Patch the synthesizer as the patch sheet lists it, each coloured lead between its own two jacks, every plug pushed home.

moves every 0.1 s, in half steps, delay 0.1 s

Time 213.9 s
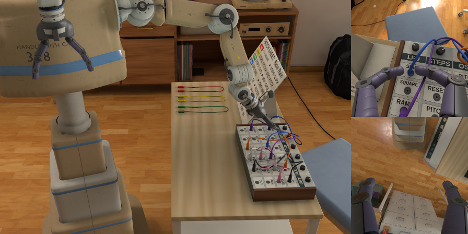C534 R420623488500600500596500529126t500426646i500574647e365555494 L591728572563575519526502404018t500518630i500483631e537623583

hold
L497476502498500501500t500511500i500488500
L497454502500500503500t500516502i500484502
L498440501499500506500
L497434500498500507500t500507501i500492501
L490432503499502508500
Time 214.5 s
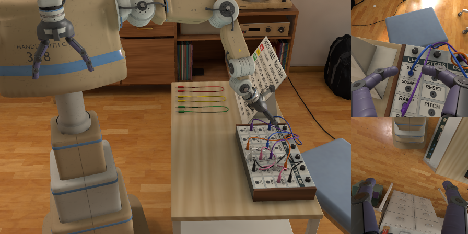C534 R420623488500600500596500529126t500426646i500574647e365555494 L591719572561577518526502404047t500532632i500469632e537614588

L475434504499502511500
L443444505496502521500
L411456507495504529500e483454542
L391466508496506537500
L378472508494506541500
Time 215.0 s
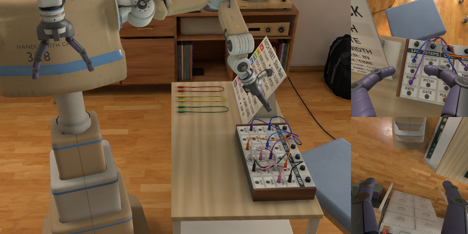C534 R420623488500600500596500529126t500426646i500574647e365556494 L576705572546588514523503403049t500533632i500467632e532600599

L372478510494506541500
L369484510494504543500
L371492508494504543500
L372502510494506543500t500494498i500505498e485488520
L377526509493506546500t500488498i500512498e498508510
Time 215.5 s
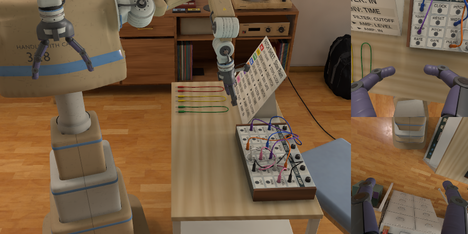C534 R420623488500600500596500529126t500426646i500574647e366556494 L542701574512599507516505401049t500533632i500467632e527591607

L385550507493506549500
L403574506492508550500t500494500i500512500
L416592511490508549500t500497500i500505500
L428596529492506545500i500505500
L438584554494504541500
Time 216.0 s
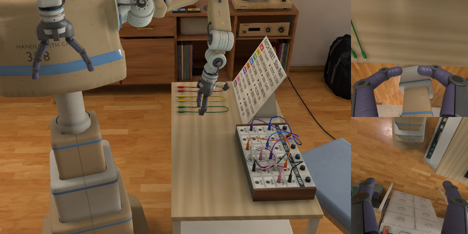C534 R421623488500600500596500529126t500426646i500574647e366556494 L514720577468595501507503400024t500521630i500481631e533604598

L448564585493504533500t500498500
L462538610495504522500t500499500
L472520622497502515500t500497498i500506497
L479512624499502511500t500497500i500501500
L485506609498502510500t500496498i500506497
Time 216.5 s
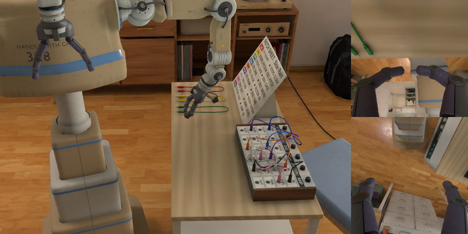C534 R420623488500600500596500529126t500426646i500574647e365555494 L504733599447585499503501400018t500519630i500484630e535615593

L487504590498500507500t500499501i500497501e491548505
L490502562498500504500i500497501e489534509
L491500540
L495500519
L497498505500500500500
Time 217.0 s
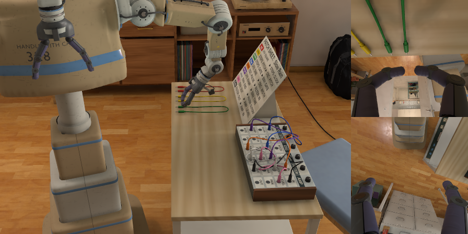C534 R420623488500600500596500529126t500426646i500574647e365556494 L500734621441581499502500400016t500517630i500484630e533626594

hold
hold
L498498501
hold
L498506501500500503500
L498524501499500508500
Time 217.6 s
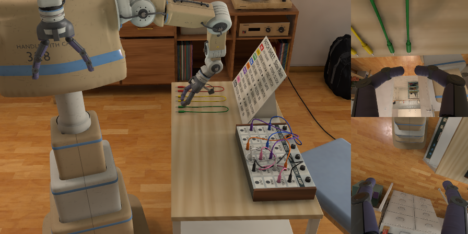C534 R420623488500600500596500529126t500426646i500574647e366556494 L501734622441581499502500400017t500517630i500483630e533627594

L497540500498500514500
L497550500499500518500
L496544498501500514500
L495528491502500509500
L499516486501500504500
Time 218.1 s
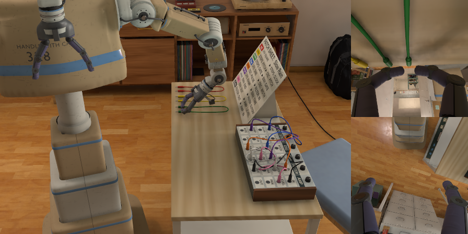C534 R421623488500600500596500529126t500426646i500574647e366556494 L500745621430572498502500400017t500517630i500483630e525645596

L500512487
L498508491
L499502496
Lt500501501
Lt500496501i500504501
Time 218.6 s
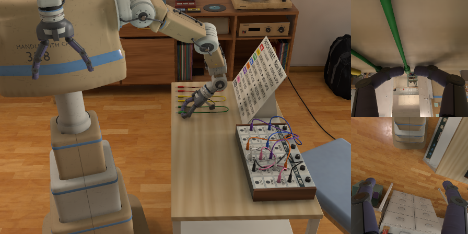C534 R420623488500600500596500529126t500426646i500574647e366556494 L500748619429571499502501400016t500516629i500483630e523647596

hold
Li500505501
Lt500497500i500505500
Li500505500
Lt500497500i500501500
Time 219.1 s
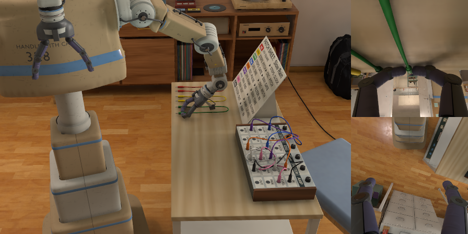C534 R420623488500600500596500529126t500426646i500574647e366556494 L500748619429571499502501400008t500512630i500487630e523647596

Lt500495497i500510495
Lt500489492i500520486
Lt500484487i500528478
Lt500484488i500527479
Lt500483488i500528479
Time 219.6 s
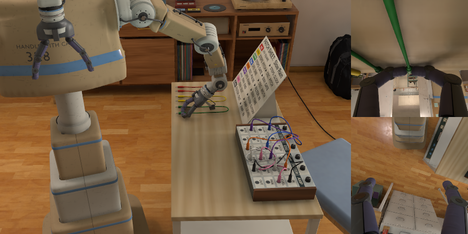C534 R420623488500600500596500529126t500426646i500574647e366556494 L500748618429571499502500400005t500511629i500489630e523647596

hold
hold
L499484498498502491500
L500466490499500480500
L501454463502498473500e557400475
L503454431502500470500t500485489i500524482e546386487
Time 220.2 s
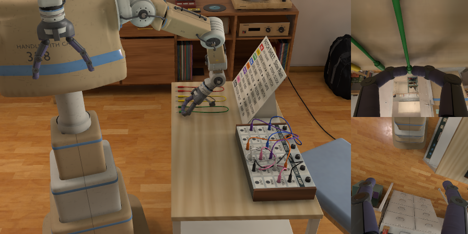C534 R421623488500600500596500529126t500426646i500574647e366556494 L502743615439579498503500400005t500511629i500489630e532633592

L505462401502502473500t500486490i500523483
L508468378500500474500t500489492i500519487
L510474374501500476500t500492494i500514491
L512476370502500473500t500492495i500514492
L512478370502500473500
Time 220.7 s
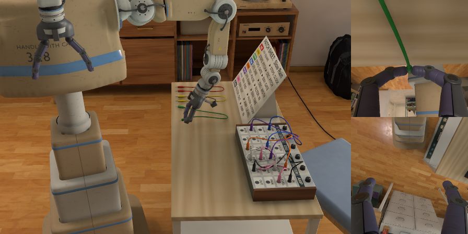C534 R420623488500600500596500529126t500426646i500574647e366556494 L505736583461592499503501400005t500511629i500489630e536615592

L513478372502500473500
L514478371500500472500t500491494i500515490
L521476376501500469500i500514491
L541470391502500460500t500492495i500513492
L561464416502500452500t500490493i500516489
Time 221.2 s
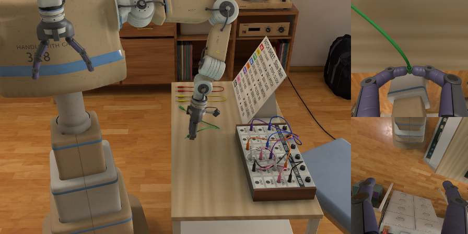C534 R421623488500600500596500529126t500426646i500574647e366556494 L513730550490599500503501400005t500511630i500490630e537620583

L579462452502500448500t500488492i500519487
L590462487502500448500t500486490i500521484
L598462517503498446500t500484489i500524482
L604460534503498443500t500483487i500526479
L605462542502500445500t500482487i500527478
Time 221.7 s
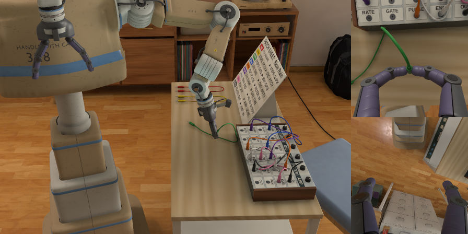C534 R421623488500600500596500529126t500426646i500574647e366556494 L539719546538593501504500400005t500511630i500489630e538620580

L605466544503500446500t500481486i500529477
L596472543504498451500
L578486537503498459500
L554518529502498470500
L528544519502500483500
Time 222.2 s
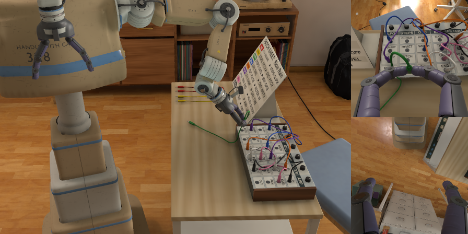C534 R420623488500600500596500529126t500426646i500574647e366556494 L563715554570571503505499400005t500511630i500489631e537620583

L510546512
L501534507e497516484
L495518504500500500500
Lt500484488i500525481
Lt500487491i500520486
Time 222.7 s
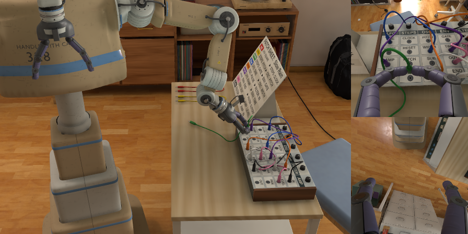C534 R421623488500600500596500529126t500426646i500574647e366556494 L565723555573569503504500400005t500511630i500489631e537624580

Lt500491494i500515491
hold
hold
L493508501501500502500
L487520500502500503500
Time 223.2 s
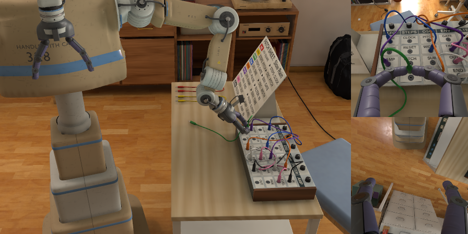C534 R420623488500600500596500529126t500426646i500574647e366556494 L565724555572569503504500400005t500511630i500490631e537625580

L489522499502500503500
L493520498
L496514501
L496510501
L497506500
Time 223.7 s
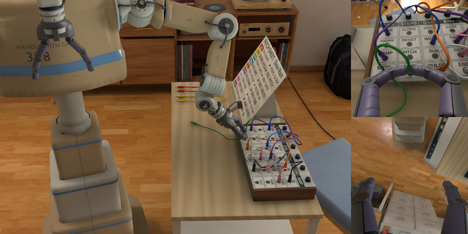C534 R421623488500600500596500529126t500426646i500574647e366556494 L563730555571570504504502400005t500511630i500490631e536629577

L497504500
L497502500t500489493i500516489
Lt500488492i500519487
Lt500486490i500522484
Lt500484489i500524482
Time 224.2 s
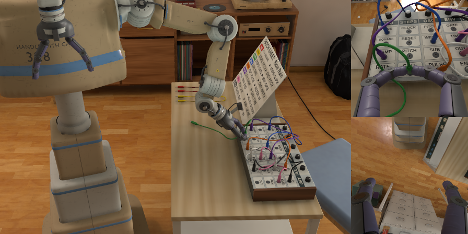C534 R420623488500600500596500529126t500426646i500574647e366556494 L563731555571570504504502400005t500511630i500490631e536630576

L498500501t500482486i500527478
L498504501t500481485i500529476
L496508501
L496508501i500529477
L498508501
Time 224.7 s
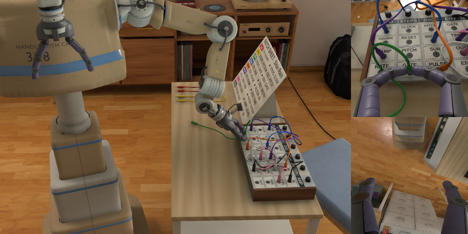C534 R420623488500600500596500529126t500426646i500574647e366556494 L563732555571570504504501400005t500511630i500489631e536630576

L498508501
L498508501
L500508503
L501512502
L501514502501500502500
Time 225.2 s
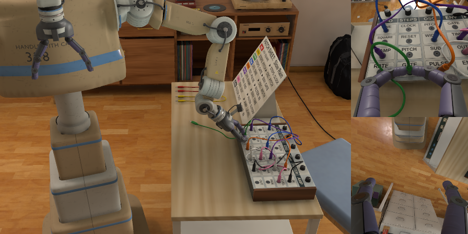C534 R420623488500600500596500529126t500426646i500574647e366556494 L563733555571570504504501400005t500511629i500489630e536631575

L501514502
L500514503
L500516503
hold
L500516503
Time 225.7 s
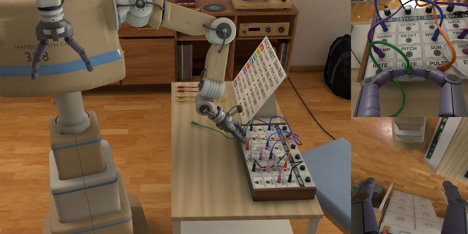C534 R420623488500600500596500529126t500426646i500574647e366556494 L564733555572570504504502400005t500511629i500489630e535632575

hold
hold
L500506503t500485491i500523484
L500498503t500495497i500509496
L501498502t500501500i500499500
L501498502t500503500i500497500
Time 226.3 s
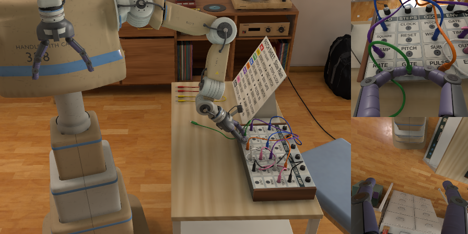C534 R421623488500600500596500529126t500426646i500574647e366556494 L564734555571571504504502400006t500511629i500489630e536631575

Lt500505500i500495500
hold
Li500497500
hold
Lt500501501
hold
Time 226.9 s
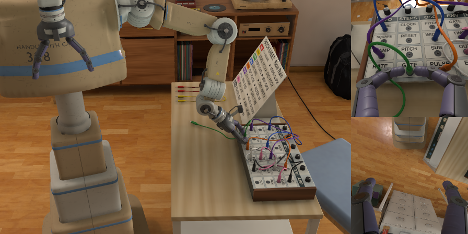C534 R421623488500600500596500529126t500426646i500574647e366556494 L564734555571570504504502400015t500516629i500484630e535631575

L497486502t500511501i500488500
L498466501500502503500t500517502i500483502
L498448501501502504500t500515502
L498436501502502506500t500508501
L494432502503504507500
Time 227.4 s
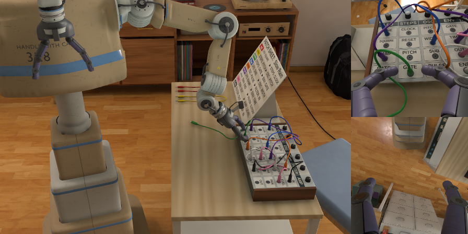C534 R421623488500600500596500529126t500426646i500574647e366556494 L564726555569572504503503400047t500532632i500469632e537624580

L487432506504506512500
L473438514506508521500
L452448526510512528500
L435456534513516538500
L424464540515518544500
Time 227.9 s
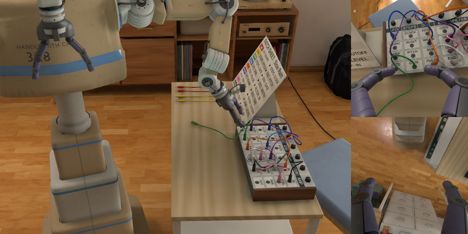C534 R421623488500600500596500529126t500426646i500574647e366556494 L556711559555584503493508401050t500533631i500467632e535609593

L418474542515520547500
L416486542515520547500
L422500540515520547500t500488498i500511498
L429516536516520549500
L441536529514520550500t500490499
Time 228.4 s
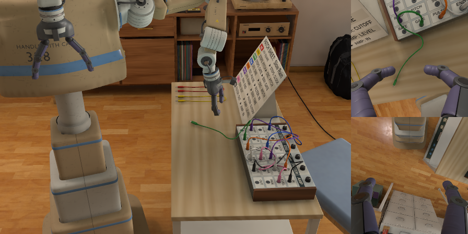C534 R420623488500600500596500529126t500426646i500574647e366556494 L536707569521597508473514405046t500531631i500469632e532601601

L455554521515520547500i500506500
L463566522515520547500t500498500i500505500
L466572525515520547500i500505500
L466568540512518544500t500498500i500504500
L464560567513518541500t500497500
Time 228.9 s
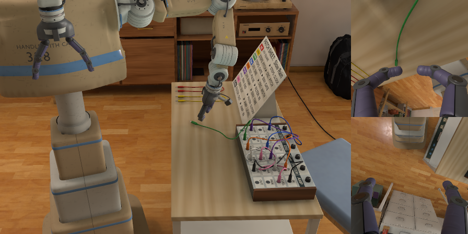C534 R421623488500600500596500529126t500426646i500574647e366556494 L522725577476594524448508415022t500520630i500481631e536614589

L465548584511516532500t500500499i500502499
L472528584506510521500t500495497i500510495
L481512569504506512500t500499499i500504498
L487504551503502507500t500495498i500509496
L492500532t500501502i500495503
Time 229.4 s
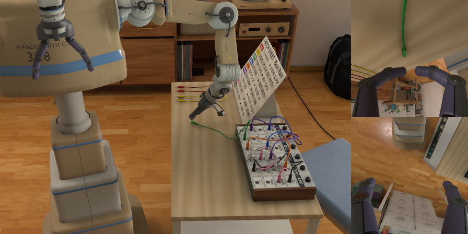C534 R420623488500600500596500529126t500426646i500574647e365556494 L515734597458584534438501421012t500517628i500489628e536621586

Lt500501502
L497498502500502500500
hold
hold
L498510501502500503500
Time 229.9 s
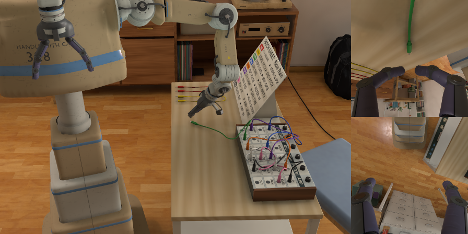C534 R420623488500600500596500529126t500426646i500574647e366556494 L514734599457583535437500422017t500517630i500484631e536622586

L500526500505502506500
L500538500507504509500e493556457
L499544498509506511500e487566446
L500538497507506509500
L498528501505504506500
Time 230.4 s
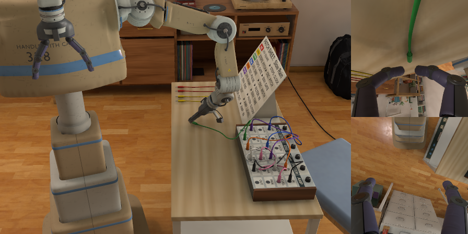C534 R421623488500600500596500529126t500426646i500574647e366556494 L515743599452577541435500424017t500517630i500484631e534636576

L498520501502502503500
L498512501
L498506501
L496500501
hold
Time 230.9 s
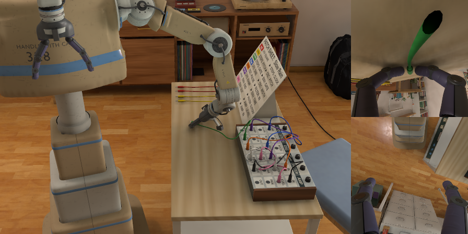C534 R420623488500600500596500529126t500426646i500574647e366555494 L515748599450575543434500425017t500517630i500484630e532640573

hold
Lt500494501i500505501
Li500505500
hold
Lt500497500i500505500
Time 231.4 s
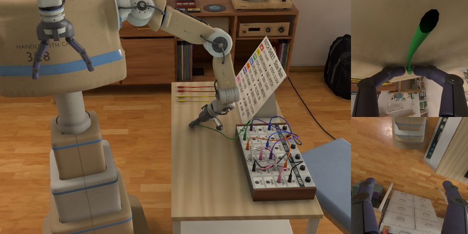C534 R420623488500600500596500529126t500426646i500574647e366556494 L515748599450575543434500425009t500512630i500487630e532640573

Lt500499498i500506497
Lt500491494i500516490
L498500501t500485488i500524481
Lt500483488i500526480
Lt500482487i500527479
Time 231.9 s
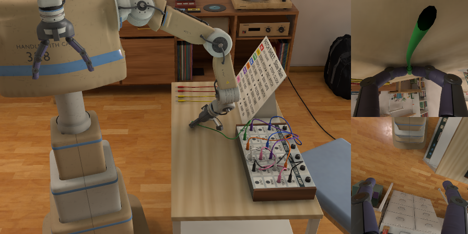C534 R420623488500600500596500529126t500426646i500574647e366556494 L515748599450575543434500425005t500511629i500489630e532641573

hold
hold
L498480501497498493500
L502462499492496483500
L516446485487494477500t500485490i500524483
L532434467483492473500t500488493i500519488
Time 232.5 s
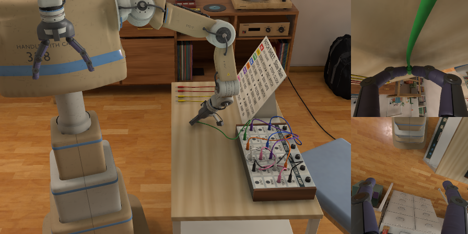C534 R421623488500600500596500529126t500426646i500574647e366555494 L517742598458582538436502423005t500511629i500489630e536629580

L553430448482492468500t500491495i500515491
L568434435481492467500t500489493i500518488
L576434429480492465500t500487491i500521485
L577434426480490465500t500486490i500523483
L577438426480490465500t500484488i500525480
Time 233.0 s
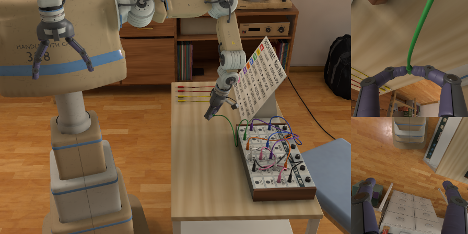C534 R421623488500600500596500529126t500426646i500574647e366556494 L536724579485597519444507417005t500511630i500489630e535609593

L577442426480492465500t500482486i500528477
L580450423480492462500
L583456421478490459500t500481486i500529477
L586466418475490459500
L586474418476490458500
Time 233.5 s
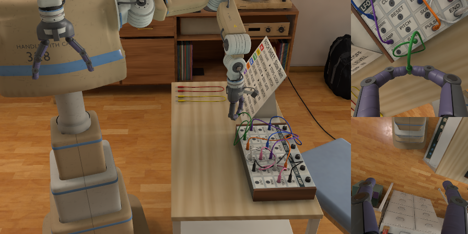C534 R420623488500600500596500529126t500426646i500574647e366556494 L559712558519598499454508411005t500511630i500489631e534605596

L586484416475490456500
L585490417475490456500
L586496416474490454500
L585500417475490456500
L572508430479490461500
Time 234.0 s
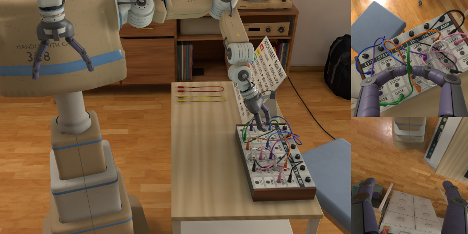C534 R421623488500600500596500529126t500426646i500574647e365555494 L585710534556581482466503406005t500511630i500489631e537613587

L557520444482492468500
L534538465488496479500
L513550484496500488500
L502548496498500494500e497538464
L498536501
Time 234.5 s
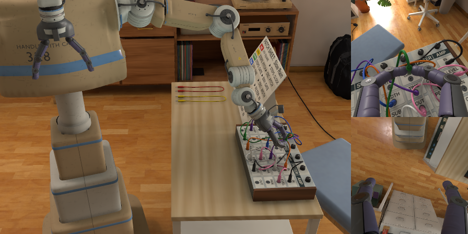C534 R421623488500600500596500529126t500426646i500574647e365556494 L594720525569569478470500405005t500511630i500489631e537625577

L497516500t500482487i500528479
Lt500485490i500523484
Lt500489493i500519488
Lt500490494i500516490
L497498502
L491510505502500496500
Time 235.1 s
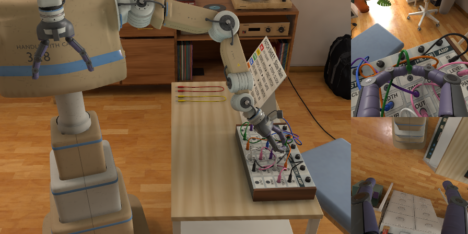C534 R420623488500600500596500529126t500426646i500574647e365556494 L594723525569569478470500405005t500511630i500489631e537627575

L487522506501500492500
L488524504
L491522502500500497500
L494516502
L497510502500500497500
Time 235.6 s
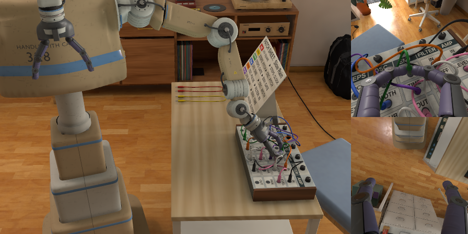C534 R421623488500600500596500529126t500426646i500574647e365556494 L592729526572566479470502405005t500511630i500489631e535632572

L497508502
L497506502t500489493i500517489
Lt500487492i500520487
Lt500485490i500523484
Lt500484488i500525481
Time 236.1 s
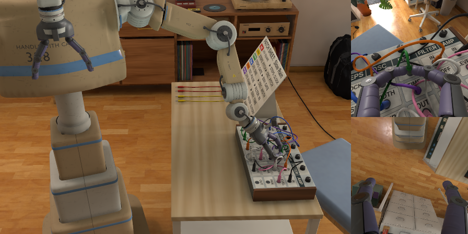C534 R420623488500600500596500529126t500426646i500574647e366556494 L592730526573565479470502405005t500511630i500489631e535634571

Lt500482487i500527479
L497500502t500480485i500529476
L497504502
L498508504
L498510504
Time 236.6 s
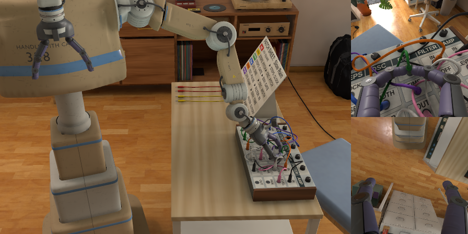C534 R420623488500600500596500529126t500426646i500574647e366556494 L592731526573565478470502405005t500511630i500489631e535634571

L497512502
L500512503
L500514503
L500512503
L500512503
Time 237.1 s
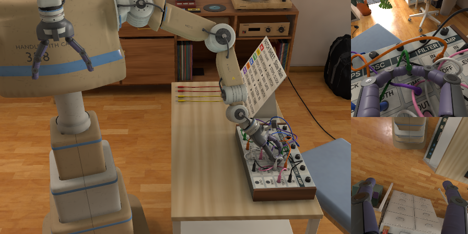C534 R420623488500600500596500529126t500426646i500574647e366556494 L592732526573565478470502405005t500511630i500489631e534636570

L500516503
L500516503
L500518503
L500520503
hold
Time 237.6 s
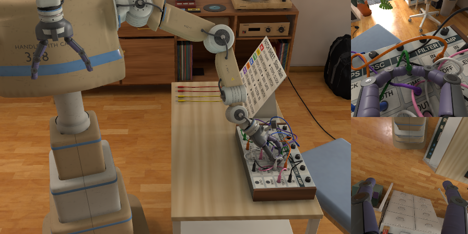C534 R420623488500600500596500529126t500426646i500574647e366556494 L592733525573565479471502404005t500510629i500489630e534637569

hold
L501520504
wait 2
L500508503t500481487i500530478
L500498503t500486491i500523485
L500496503t500497497i500508495
Lt500506500i500496499
